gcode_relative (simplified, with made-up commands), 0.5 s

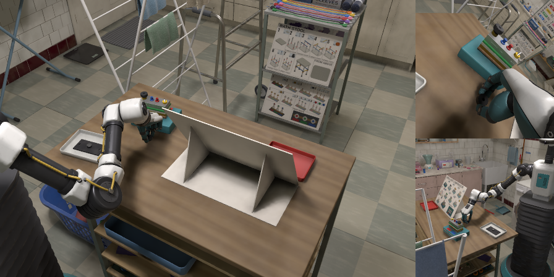R 468 -426 40, -1 0 -100, 99 -12 -1, 20, tips 15 30 124, 24 64 125, 7 65 125, -10 42 56, -22 41 51. Base. Camera -614 -804 993, 75 11 -65, 14 -99 -1

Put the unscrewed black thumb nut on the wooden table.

G91 G1 X0.6 Y0.5 Z-10.9 A0.1 B0.0 C-0.5 S4.8
